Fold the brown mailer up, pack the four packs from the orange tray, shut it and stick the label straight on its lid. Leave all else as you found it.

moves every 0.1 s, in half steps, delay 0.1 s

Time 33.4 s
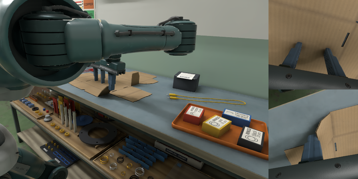C520 R477565428495600505426493566000e530504371 L453576483500600501426500567051e383495483

R441498557e455490565
R445518552499502499500e449500565
R456536544496500496500e451514558
R466546536494500494500
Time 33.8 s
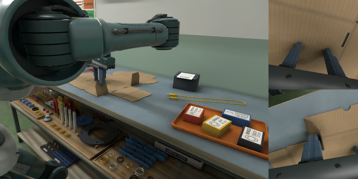C520 R464564439493600506426491567000e522503384 L453576483500600501426500567051e383495483

R479552525496500493500
R488552516496500493500
R495540509494500494500
R501518501
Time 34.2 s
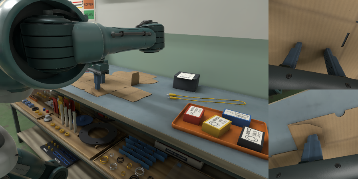C520 R459573444498600502426497567000e514507392 L453576483500600500426500567051e383495483

R514472491502500504500
R533428474504500507500
R564418450503500503500
R589448433497500497500
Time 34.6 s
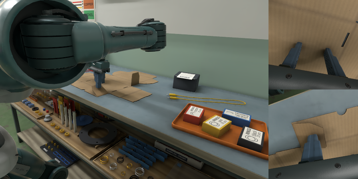C520 R462567442497600502426497567000e517504389 L453576483500600500426500567051e383495483

R612484441496500496500
R626508460496500496500
R635522477
R634528487e536510427
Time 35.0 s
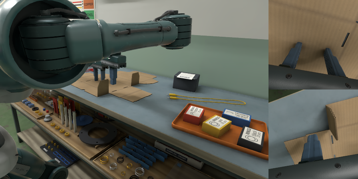C520 R483561430500600501426499567000e530501371 L453576483500600500426500567051e383495483

R633530491
R626534493
R595546496
R557554501
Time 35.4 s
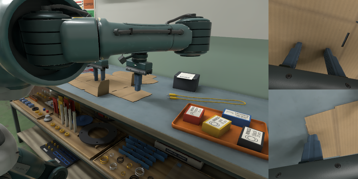C520 R510567428500600500426500567000e536504358 L453576483500600501426500567051e383494483

R523546505
R506530506
R500518506500500500500
R500514503
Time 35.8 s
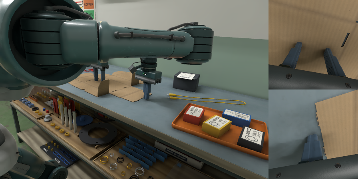C520 R517576428500600500426500567000e537508356 L453576483500600500426500567051e383494483

hold
hold
R494506506
R490504510
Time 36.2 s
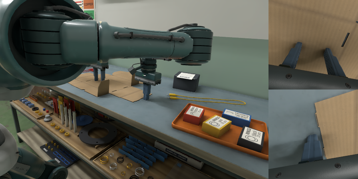C520 R517576428500600500426500567000e537509357 L453576483500600501426500567051e383494483

R486504514
R489504514
R490500510
R493492507
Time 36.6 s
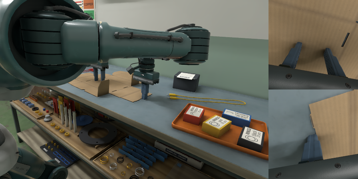C520 R515576429500600500426500567000e536509359 L453576483500600501426500567051e383494483

R493482507
R492474509
R489468512
R486466514
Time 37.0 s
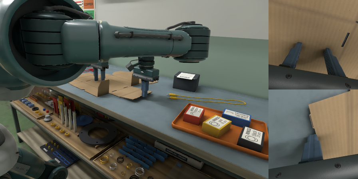C520 R515573430501600499426501567000e536507359 L453576483500600500426500567051e383495483

R479464519
R477466522
R475470523
R477476522
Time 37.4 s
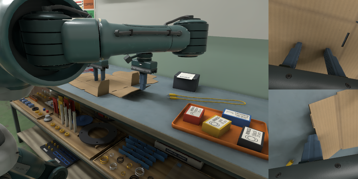C520 R512565432501600499426501567000e535504361 L453576483500600501426500567051e383495483

R489480512
R506490497502498504500
R529528475509500511500e520514447
R543568464516500518500e528536422
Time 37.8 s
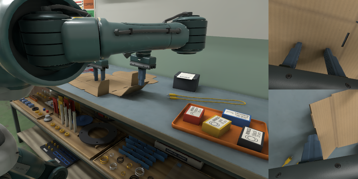C520 R512562433499600501425499567000e534502362 L453576483500600500426500567051e383494483

R533582474519500521500
R510568496517500519500
R499540507512500514500
hold
